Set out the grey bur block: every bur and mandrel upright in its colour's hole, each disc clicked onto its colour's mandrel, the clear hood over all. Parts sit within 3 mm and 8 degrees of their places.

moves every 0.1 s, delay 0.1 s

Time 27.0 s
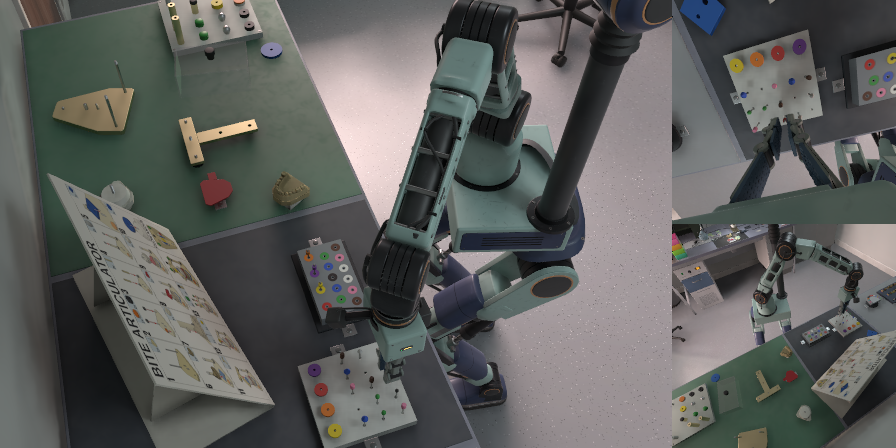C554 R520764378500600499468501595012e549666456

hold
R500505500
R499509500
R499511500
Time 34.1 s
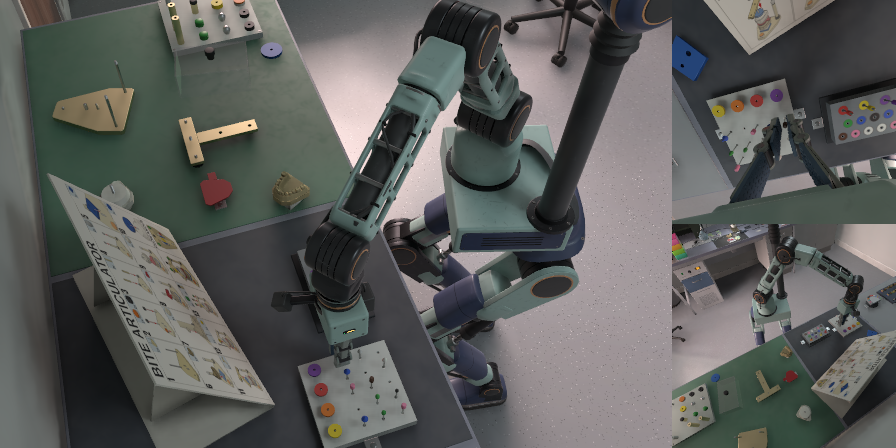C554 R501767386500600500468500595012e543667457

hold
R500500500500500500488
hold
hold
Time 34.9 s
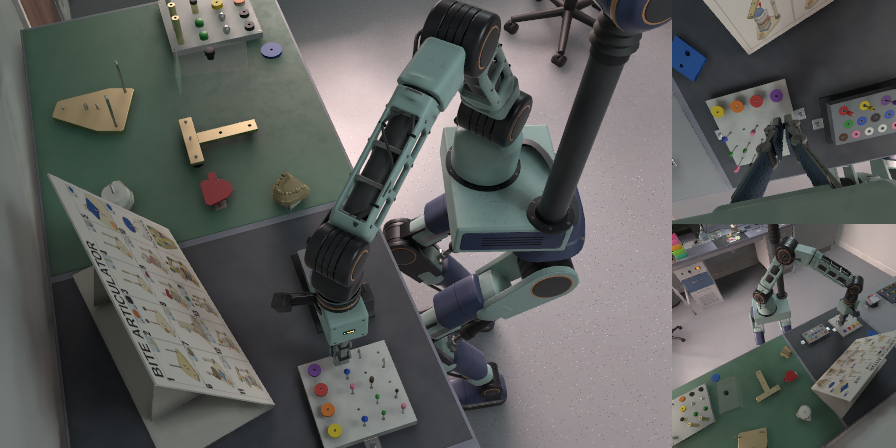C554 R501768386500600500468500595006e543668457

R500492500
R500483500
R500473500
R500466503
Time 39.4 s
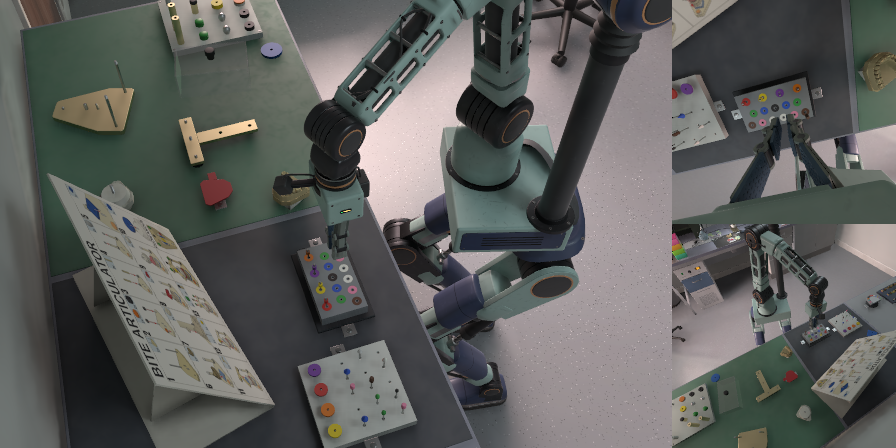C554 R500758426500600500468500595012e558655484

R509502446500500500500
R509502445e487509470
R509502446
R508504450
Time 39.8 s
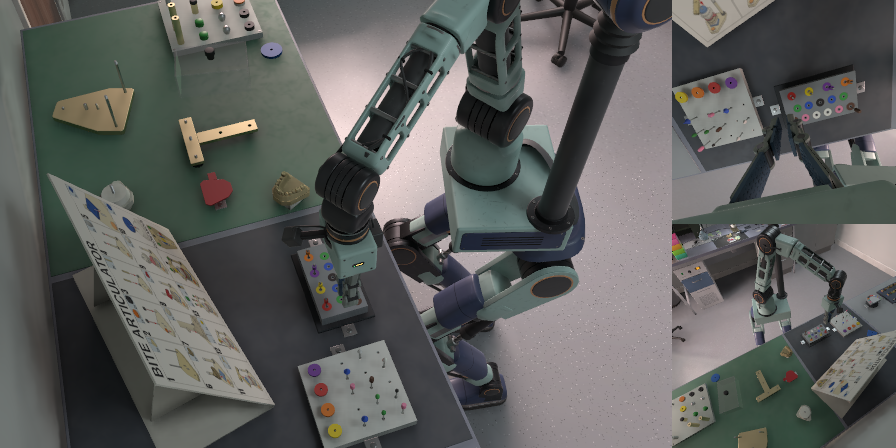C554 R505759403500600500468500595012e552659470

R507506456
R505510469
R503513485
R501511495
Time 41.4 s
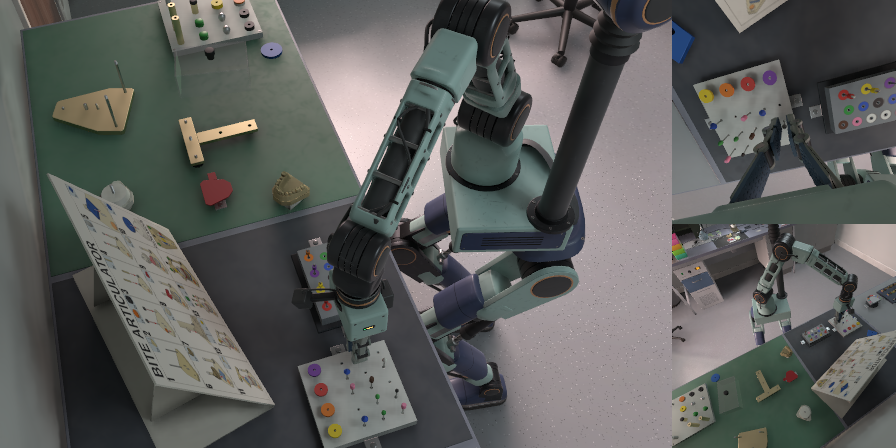C554 R508770388500600500468500595012e547665459

R500500500500500500495
hold
hold
R500500500500500500497
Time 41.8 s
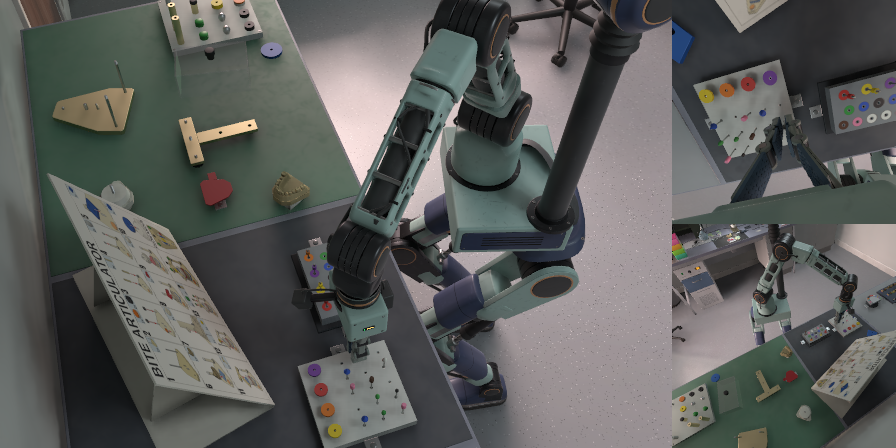C554 R508770388500600500468500595007e546665459

hold
hold
R500498500
R500492500
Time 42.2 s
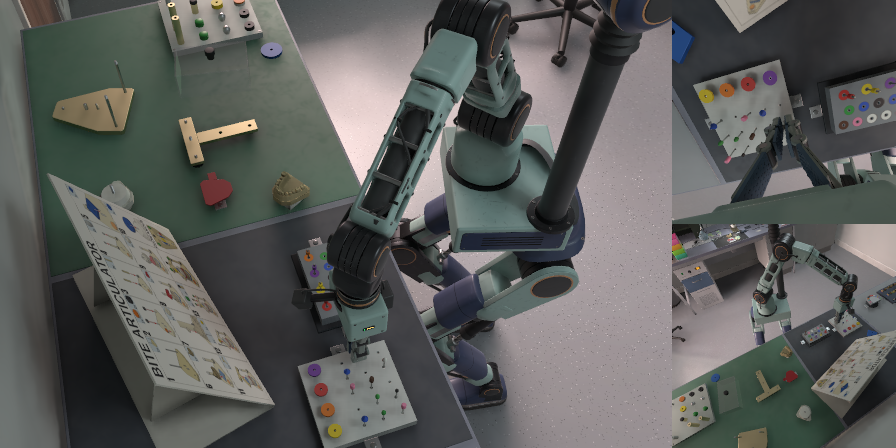C554 R508770388500600500468500595006e547665459

R500484500
R500475500
R500468502
R498467513
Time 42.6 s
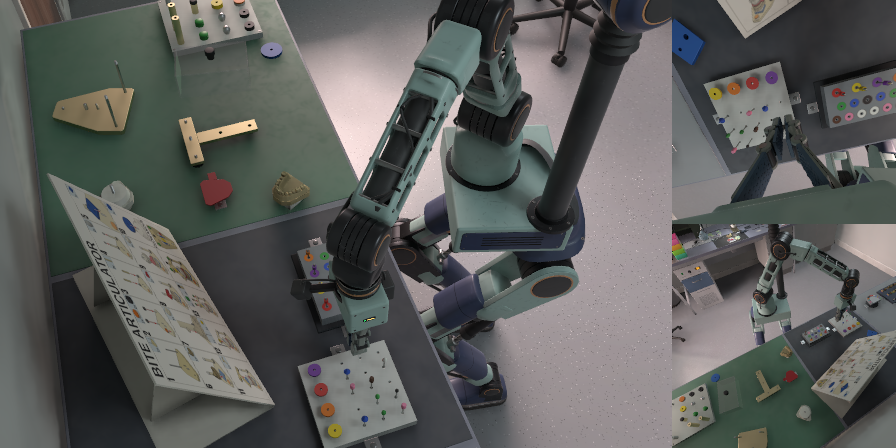C554 R508759389500600500468500595006e548663462

R497473527
R495483539
R494495546
R494500549
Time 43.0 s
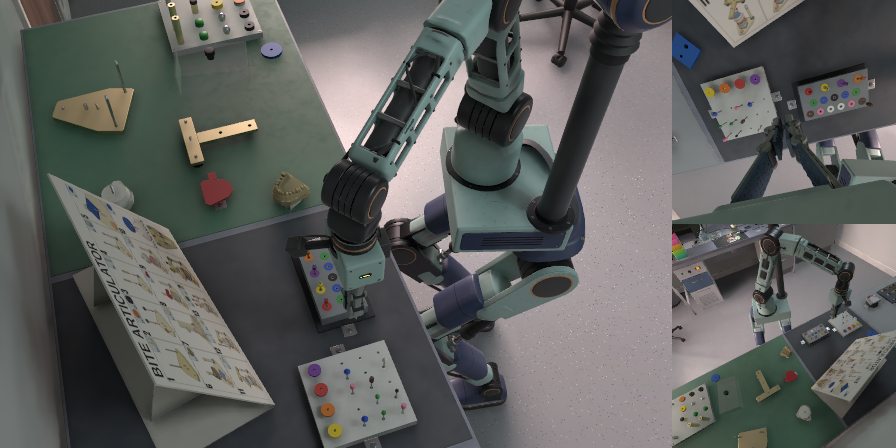C554 R505752404500600499468501595006e554658474

R495500548
R494500547
R494502545
R496510535
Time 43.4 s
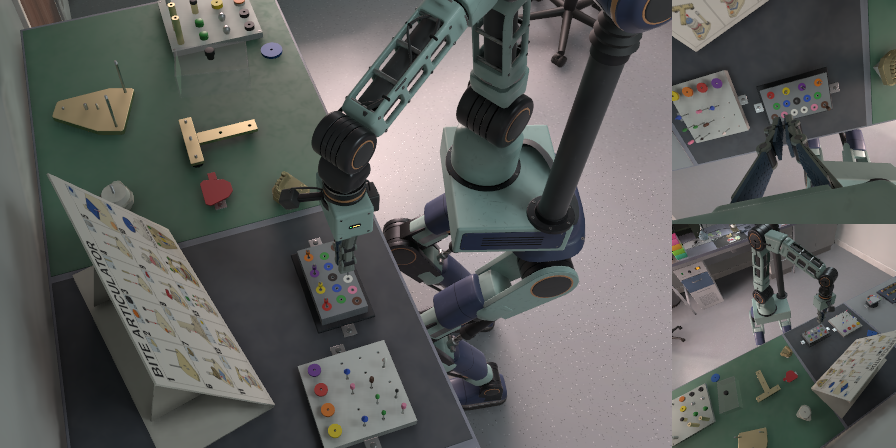C554 R502752425500600499468501595006e560654485

R497518523
R498519511
R500514504
R501507501
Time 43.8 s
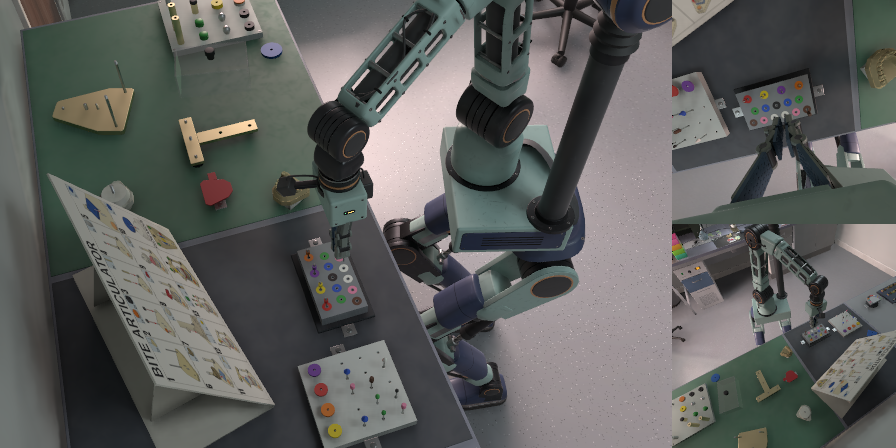C554 R501759431500600499468501595006e560654486

hold
R500500499
hold
R500501500
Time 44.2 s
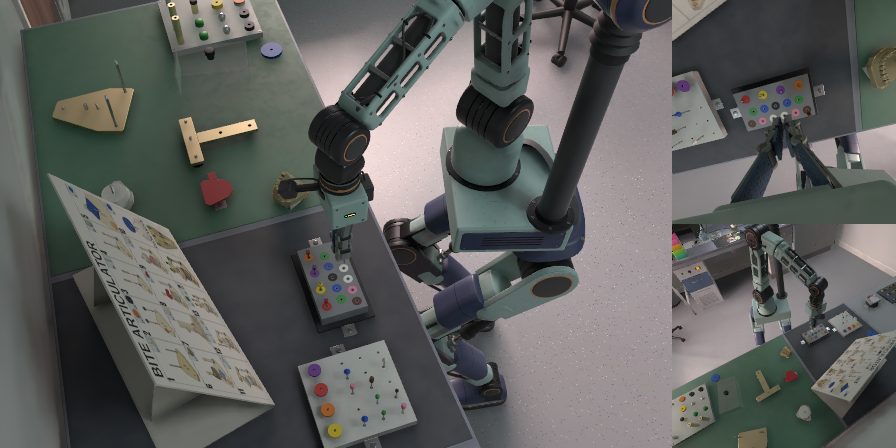C554 R501760431500600500468500595006e560654486

R499505500
R499509500
R500510500
R501510500
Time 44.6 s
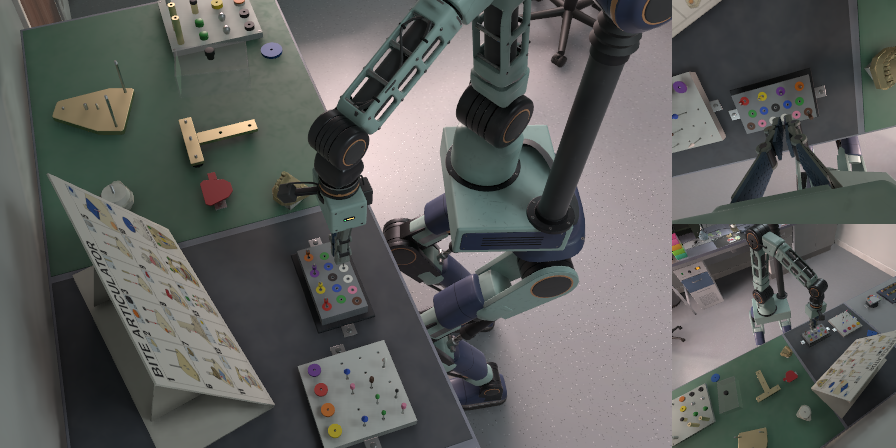C554 R501763431500600500468500595006e559654485

R500510500
R500510500
R500509500
R500508500
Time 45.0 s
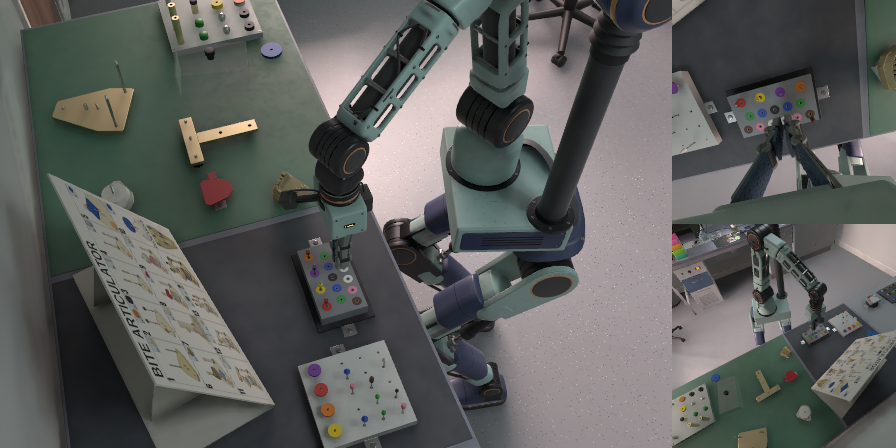C554 R501767431500600500468500595006e557655483

hold
R500501500
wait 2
R500500500500500500506
hold
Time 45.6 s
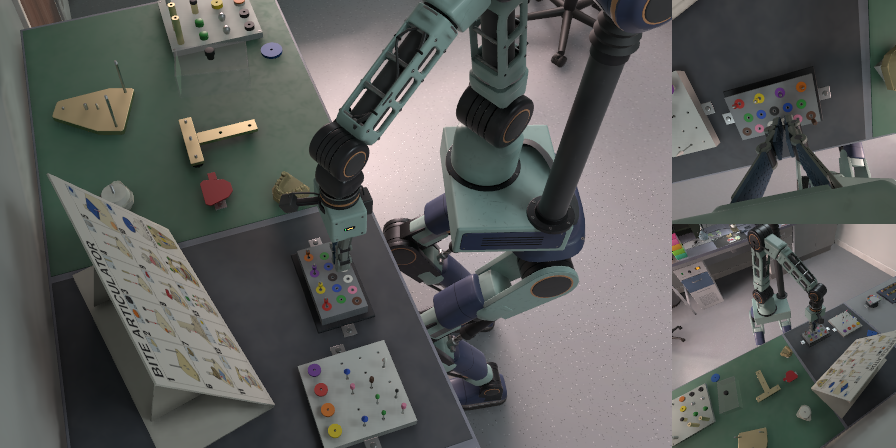C554 R501768431500600500468500595007e557655483

hold
hold
R500495500
R500484500
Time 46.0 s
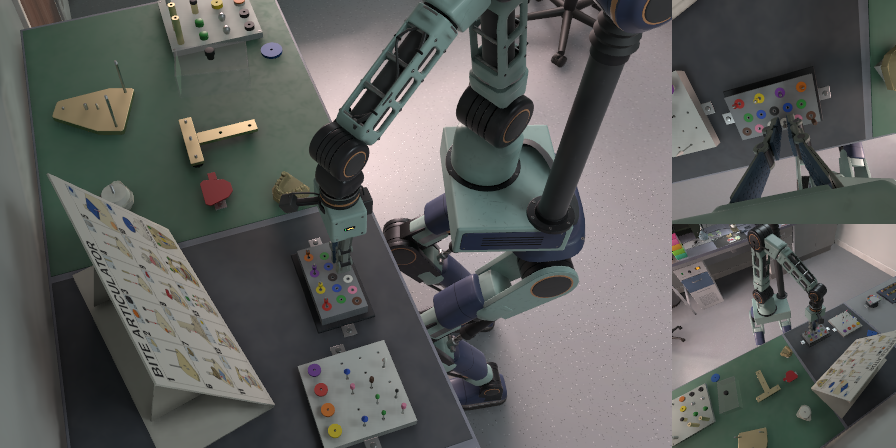C554 R501767431500600500468500595012e557655483

R500477494
R500476483
R501483470500500500503
R501493457
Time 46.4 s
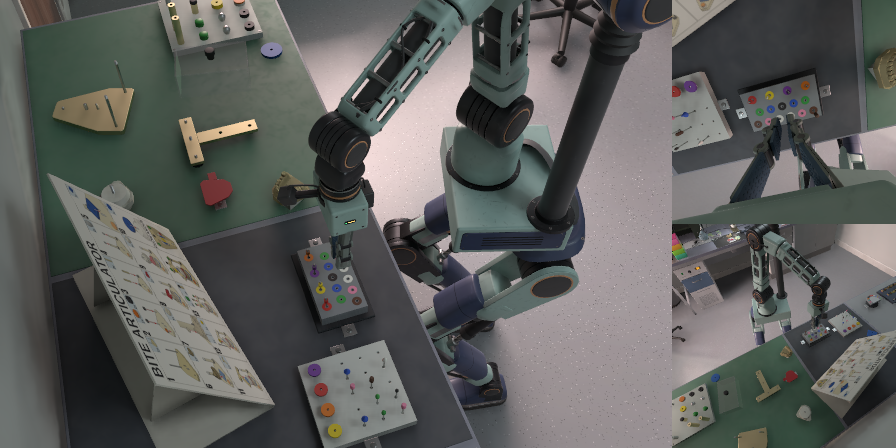C554 R501758424500600500468500595015e558655483

R501500451
R502502449
R502502449
R502503449e487514468
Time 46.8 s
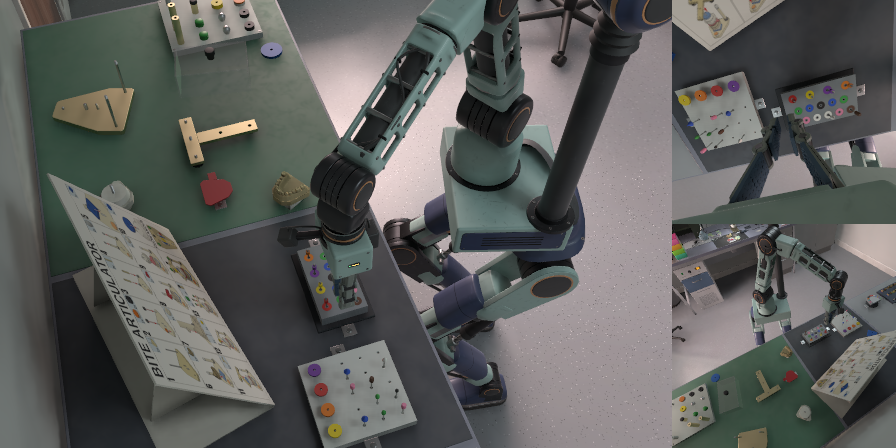C554 R503758402500600500468500595015e550659470

R502503449
R502502449
R501503454
R501506460
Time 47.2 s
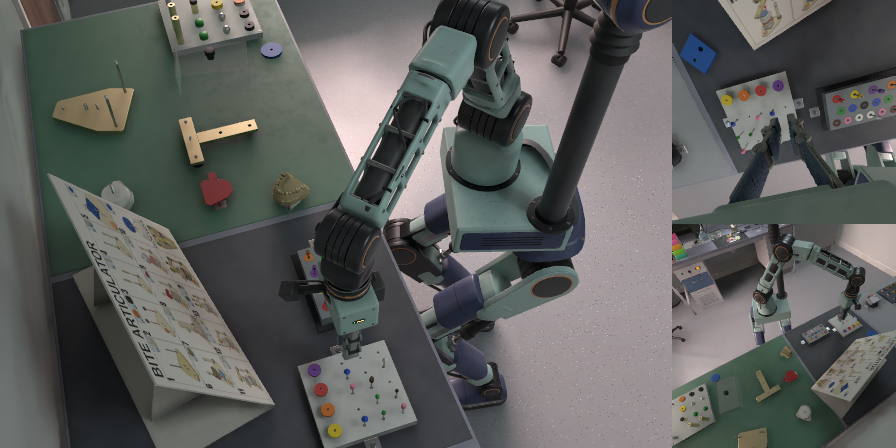C554 R504759381500600500468500595015e545668455

R501510472
R500512486
R500510496
hold
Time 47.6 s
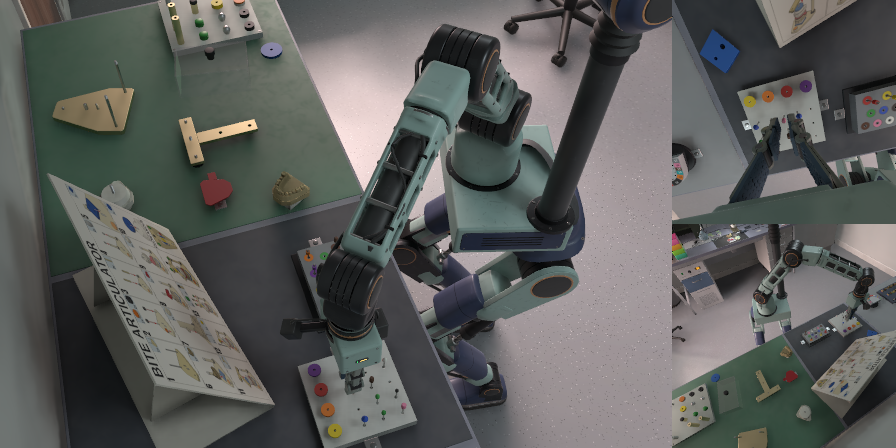C554 R505764373500600500468500595015e543672449

hold
hold
hold
R499504500
R499507500
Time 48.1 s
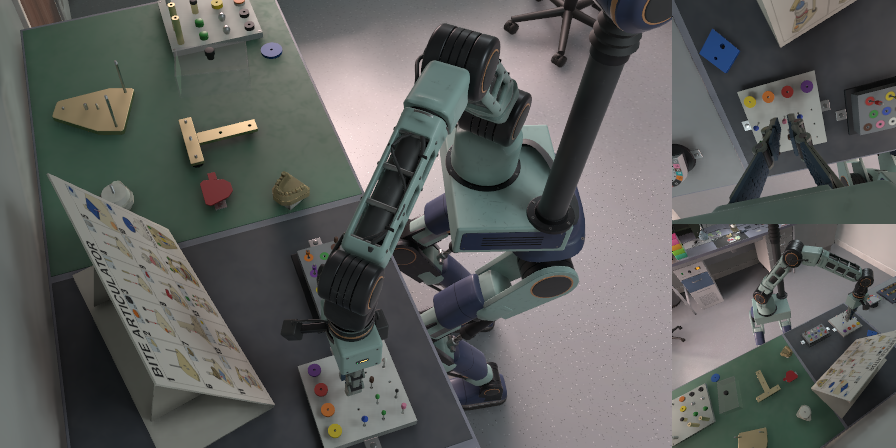C554 R505764373500600499468501595015e543672449

R499508500
R500507500
R500505500
R500503500
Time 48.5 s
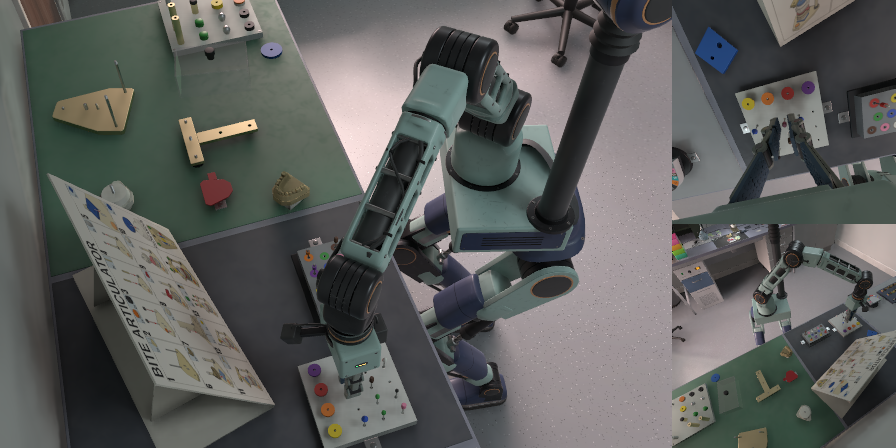C554 R505767373500600500468500595015e542673448

hold
hold
R500500500500500500491
hold
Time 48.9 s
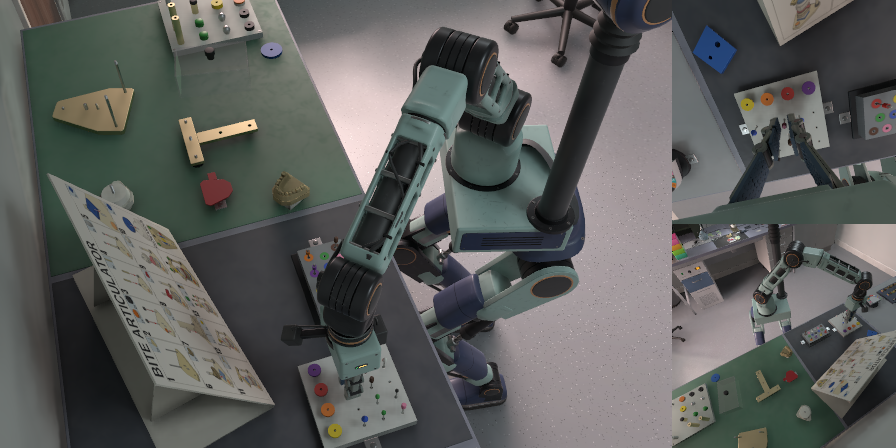C554 R505768373500600500468500595015e542673448

hold
hold
hold
hold
R500498500500500500497
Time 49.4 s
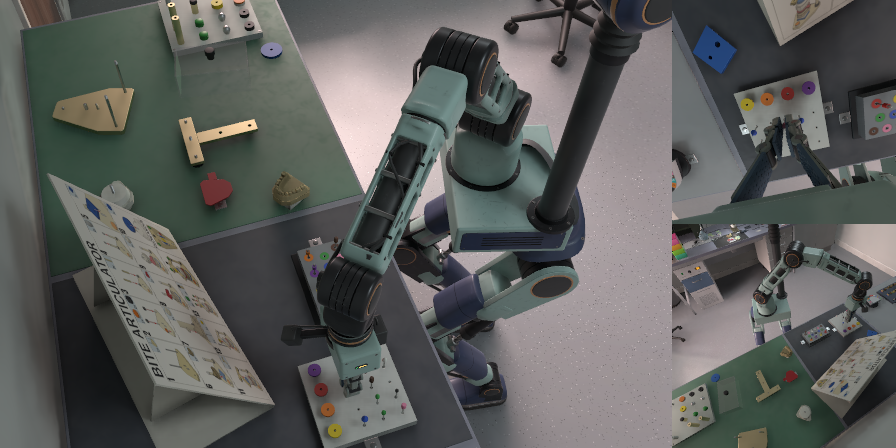C554 R505768373500600500468500595007e542673448

R500491500
R500481500
R500469500
R500463504
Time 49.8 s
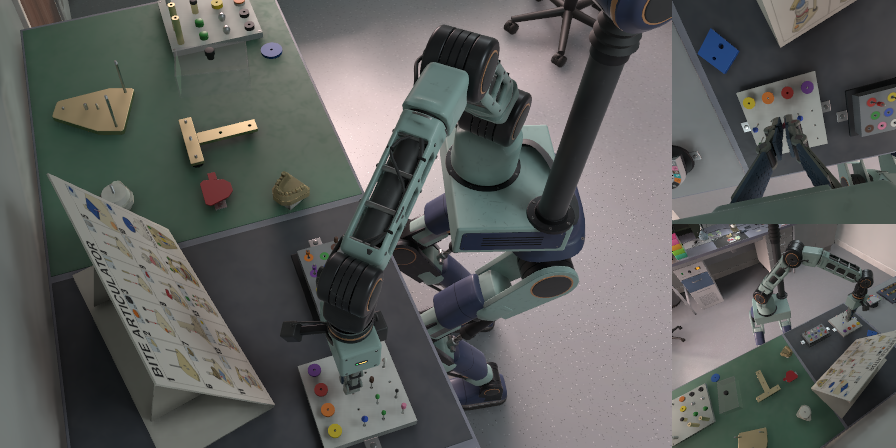C554 R505762373500600500468500595007e543671450

R499468521
R498479539
R497489550
R497496553
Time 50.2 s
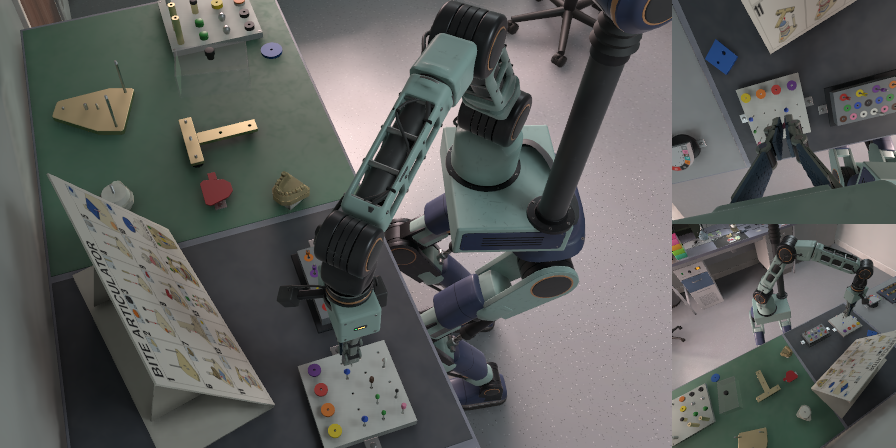C554 R504750384500600499468501595007e547663462

R497500553
R497500554
R497500554
R497500553
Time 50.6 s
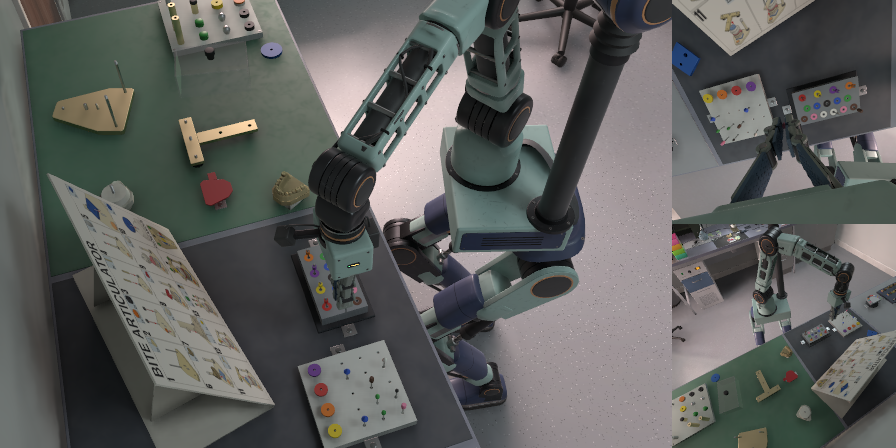C554 R502750408500600499468501595007e555657477

R497500554
R498501552
R498508543
R498516531
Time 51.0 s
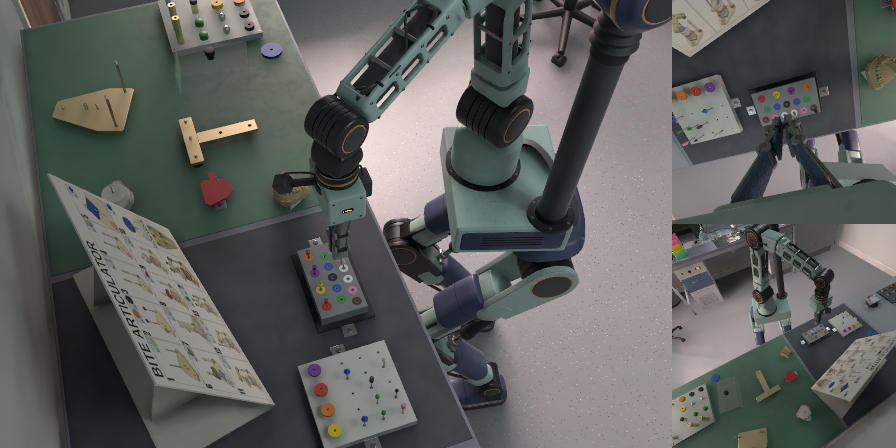C554 R500750431500600499468501595007e562654488

R499518516
R500516505
R500510500
hold
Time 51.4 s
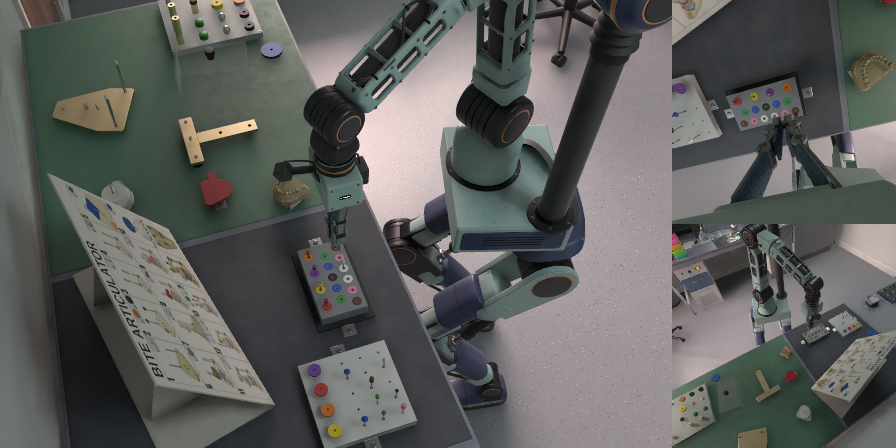C554 R499758437500600499468501595007e562654488

hold
hold
R500504500
R500508501
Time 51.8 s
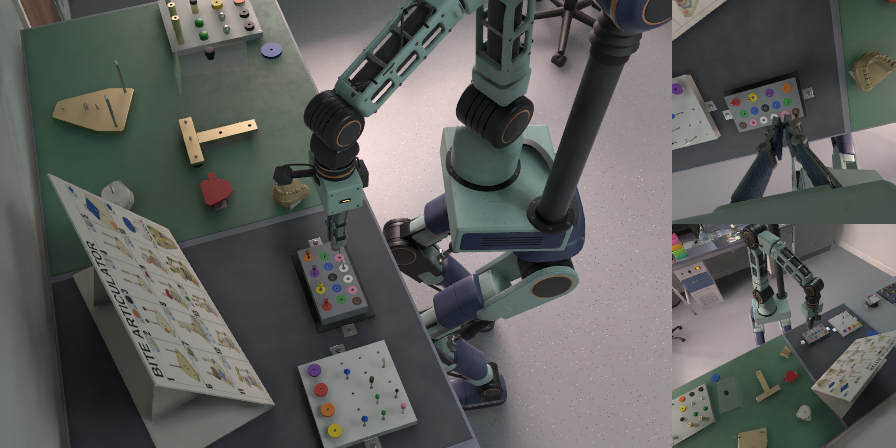C554 R499758437500600500468500595007e561654488

R500510501
R499510500
R500511500
R500511500
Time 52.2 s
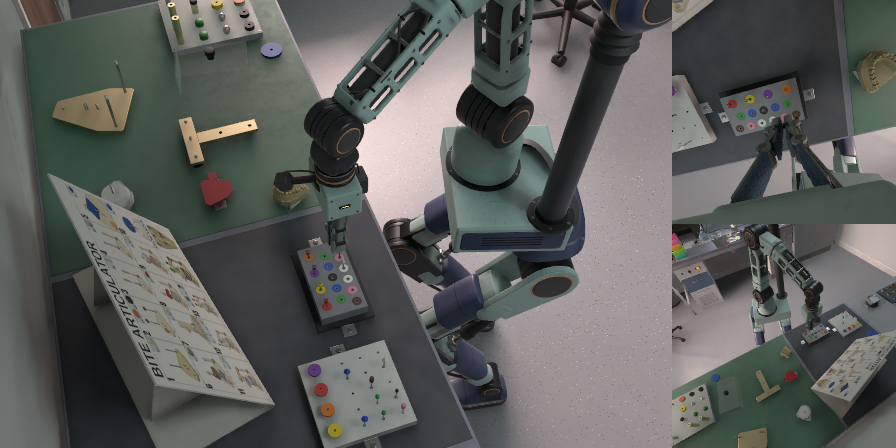C554 R499763437500600500468500595007e560654487

R500509500
R500507500
hold
hold
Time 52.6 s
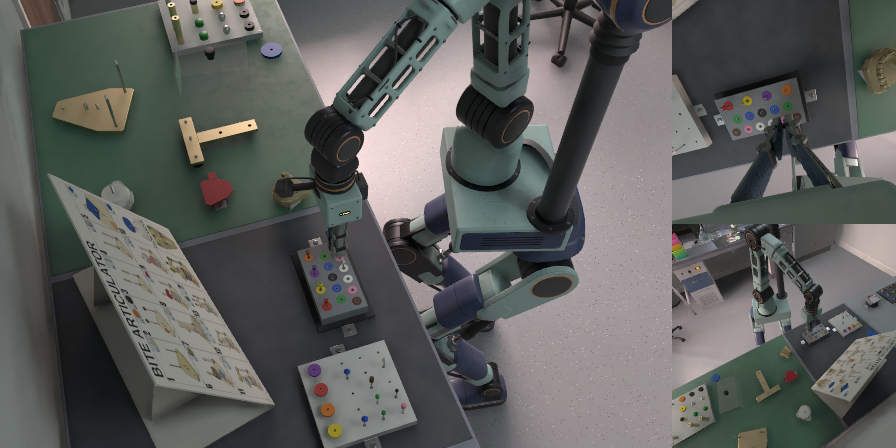C554 R499766437500600500468500595007e559654486

R500500500
hold
R500500500500500500505
hold
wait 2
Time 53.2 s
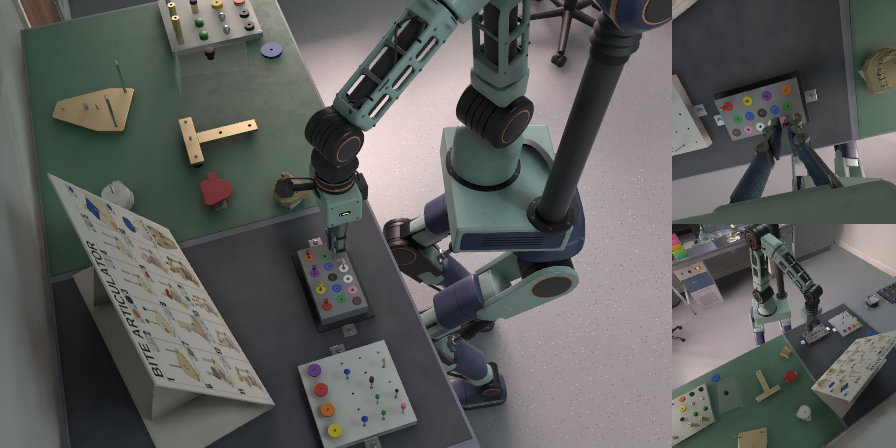C554 R499766437500600500468500595012e559654486

R500498500
R500488500
R501478497
R505480482
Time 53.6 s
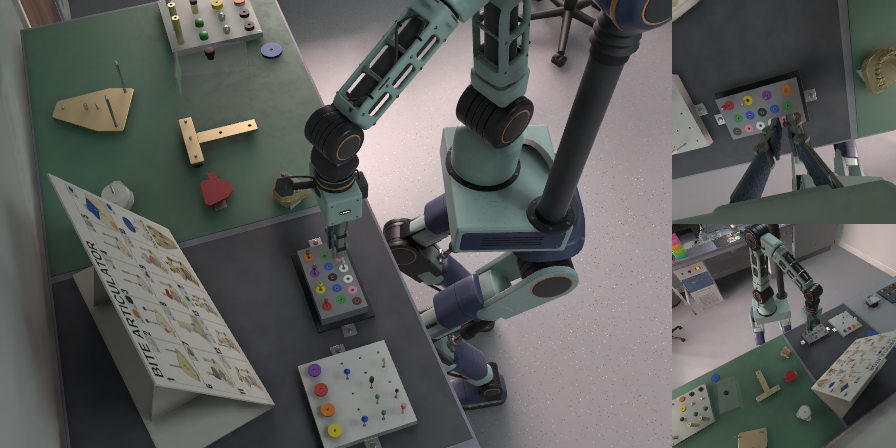C554 R499763437500600500468500595012e561654487

R511487465
R515495453
R517500449
R517502447
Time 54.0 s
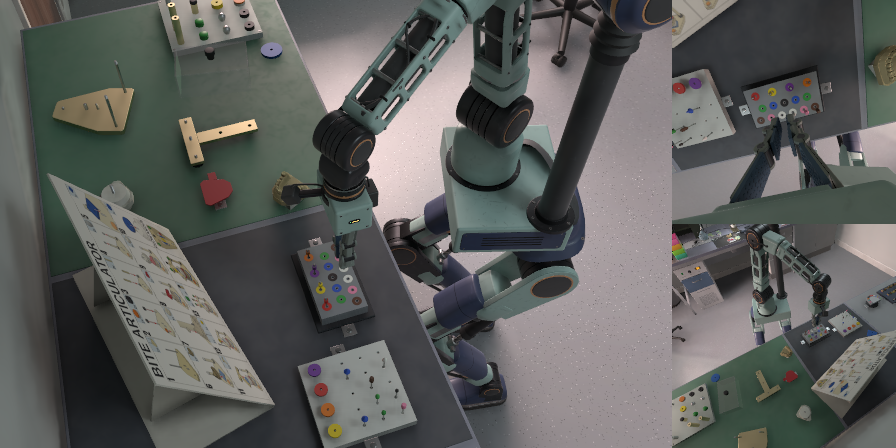C554 R505758421500600500468500595012e558655481

R517502447
R517502447e491509471
R516503448
R515505453
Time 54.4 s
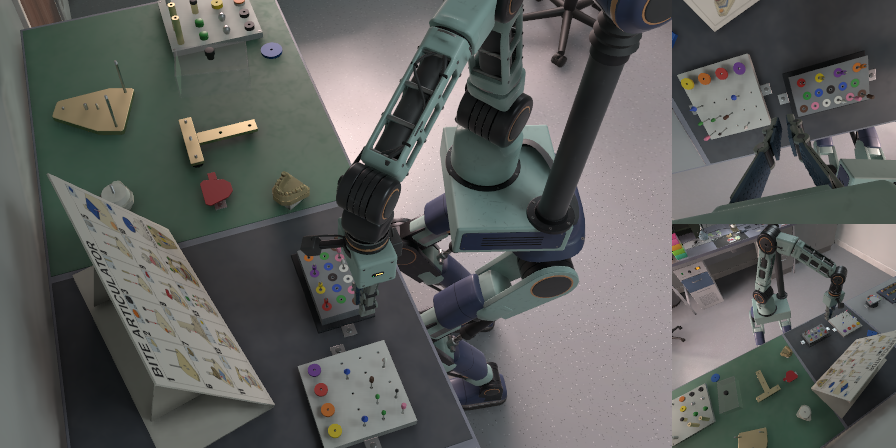C554 R513759398500600500468500595012e553659468

R512508462
R507512476
R503513491
R500509498
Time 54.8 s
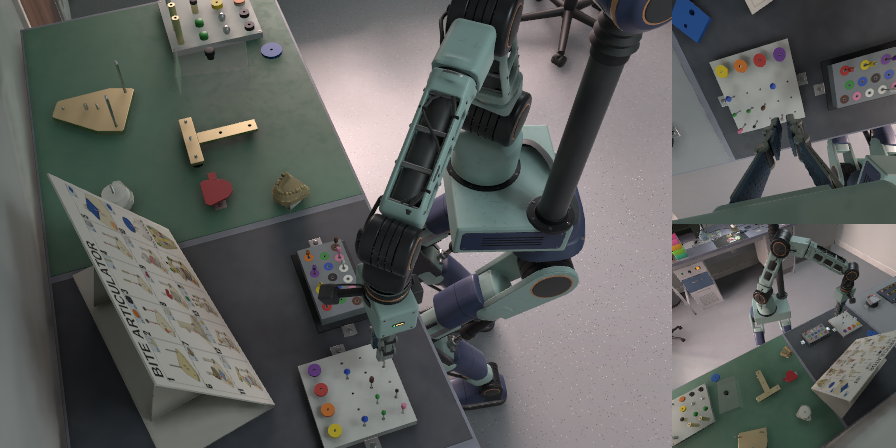C554 R518763385500600500468500595012e551663460

R500503500
hold
hold
hold
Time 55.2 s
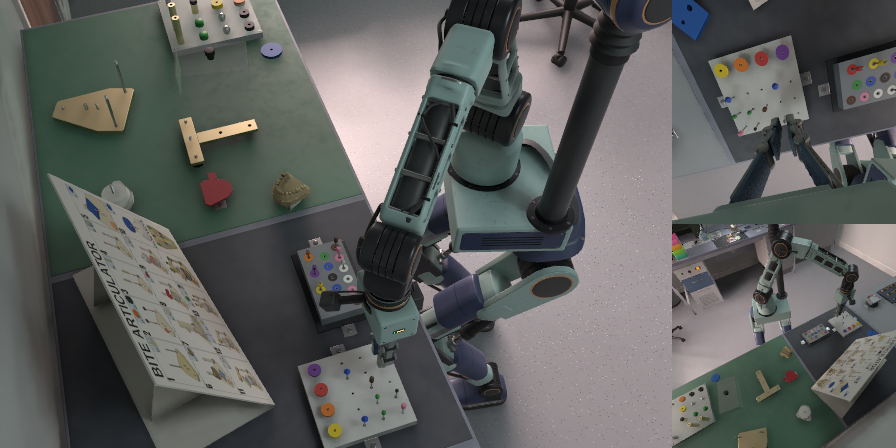C554 R518764384500600500468500595012e551663460

R500505500
R500510501499500500500
R500512501
R500510500
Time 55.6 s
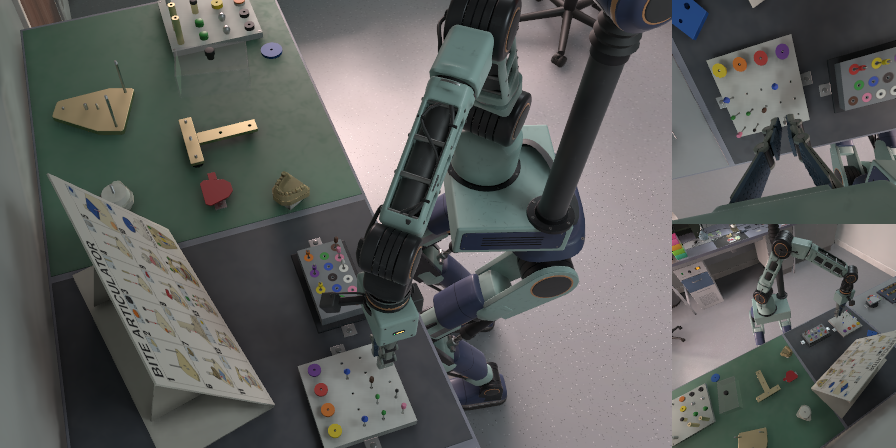C554 R518767385500600499468501595012e550664460

R500508500
R500505500
hold
hold
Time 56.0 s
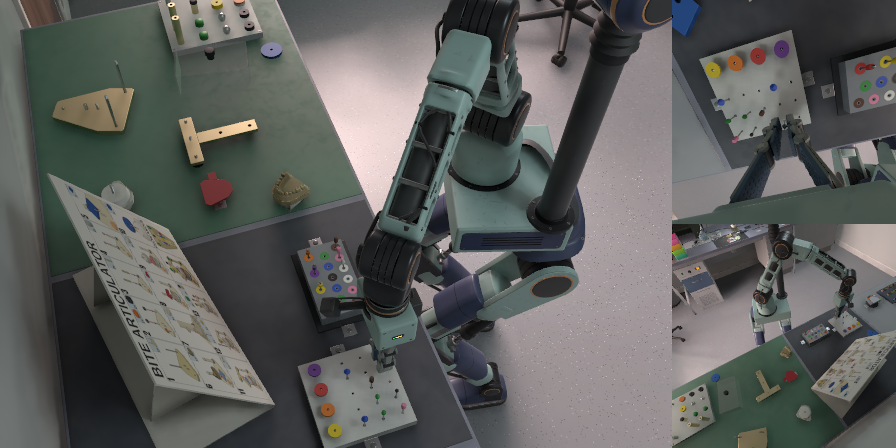C554 R518770385500600499468501595012e550664459

R500500500500500500495
hold
hold
R500500500500500500497
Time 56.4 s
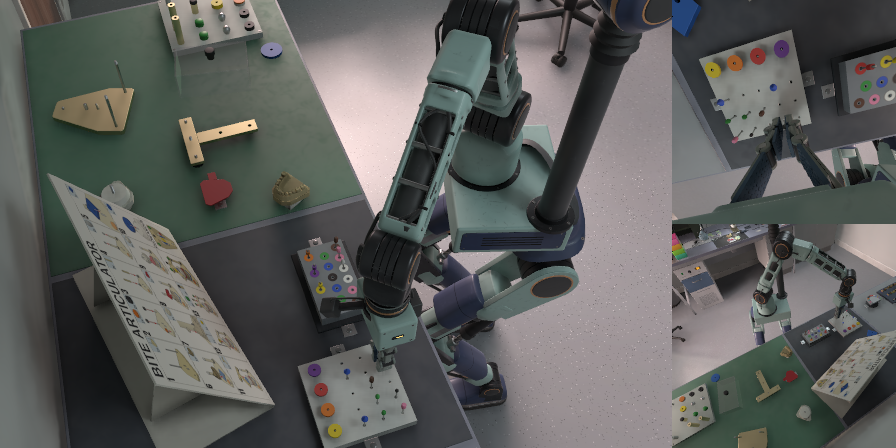C554 R518770385500600499468501595007e550664459

hold
hold
R500498500
R500492500
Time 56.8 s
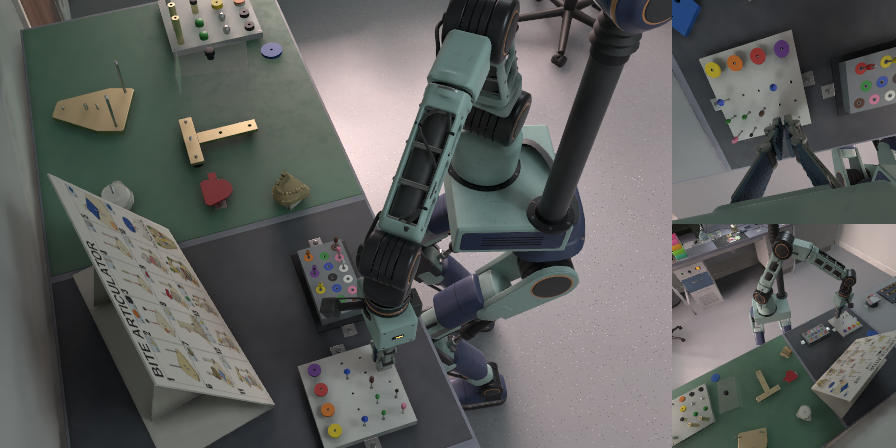C554 R518770385500600499468501595006e550664459

R500484500
R500474500
R499467502
R495467513
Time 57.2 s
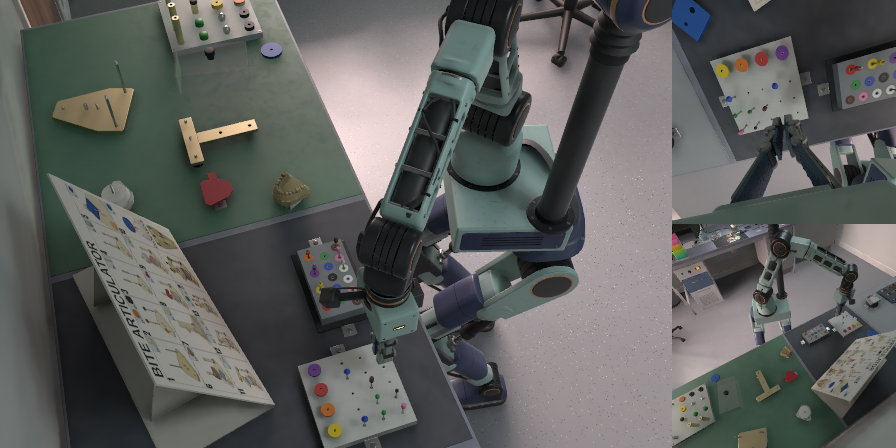C554 R518759385500600499468501595006e552662462

R491472526
R488484537
R486495544
R485500546
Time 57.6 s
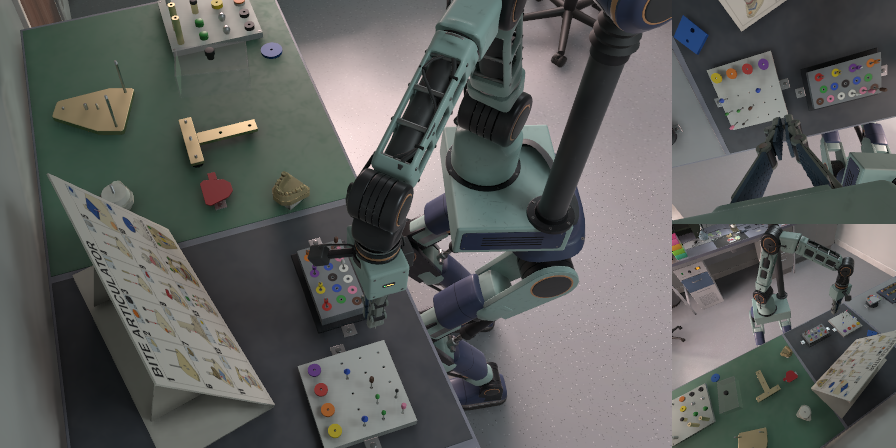C554 R512752400500600498468502595006e555657473

R485500546501500500500
R485500547
R485502545
R489510534
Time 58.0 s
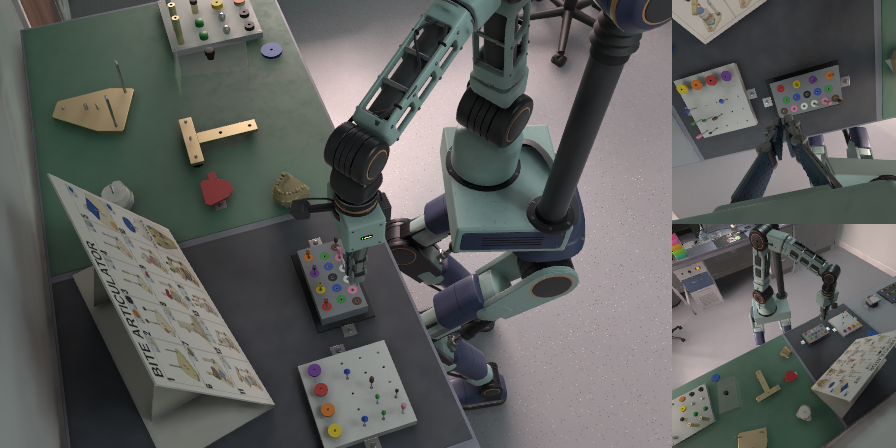C554 R505752419500600498468501595006e560655483

R493518523
R496519511
R499514503
R500508500
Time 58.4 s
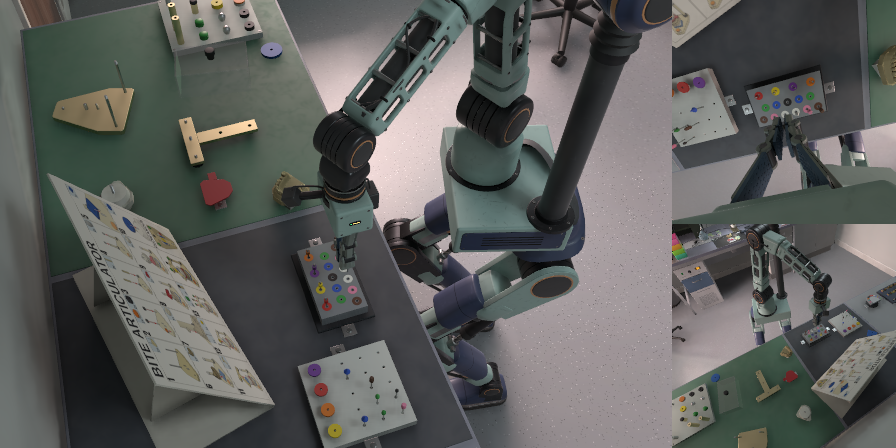C554 R503759425500600499468501595006e559655484

hold
hold
hold
R500505500
R501509500501500500500
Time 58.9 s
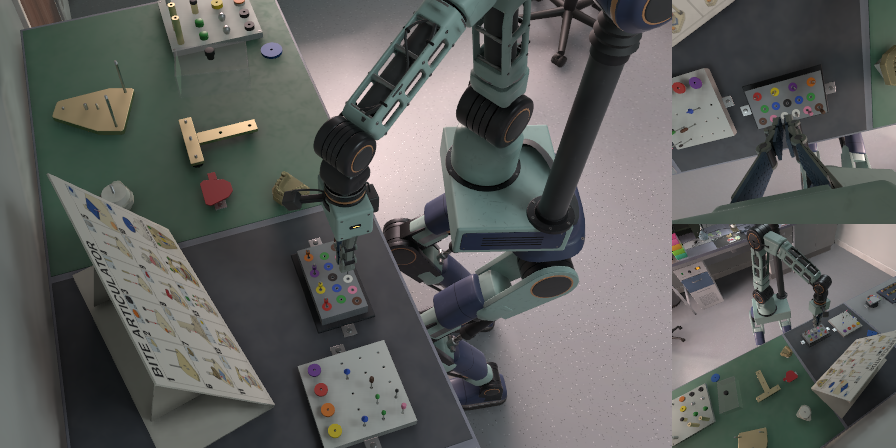C554 R503760425500600499468501595006e559655484

R501511500
R500510500
R500510501
R500510500
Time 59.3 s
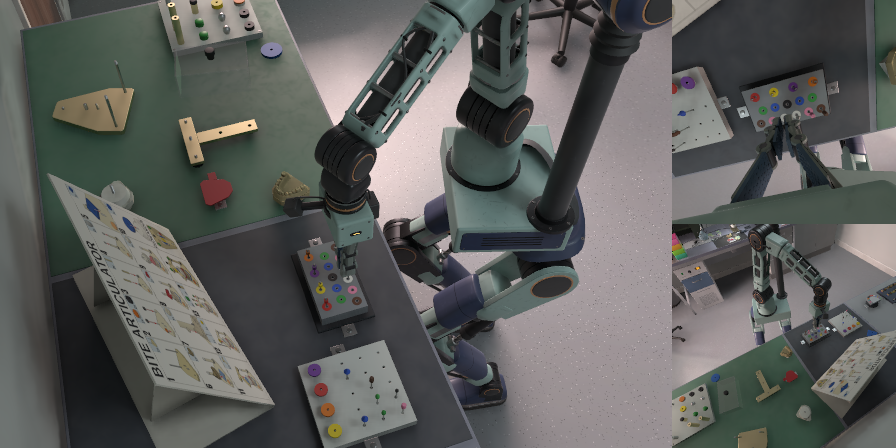C554 R503764426500600500468500595006e557655482

R500509500
R500508500
hold
R500501500
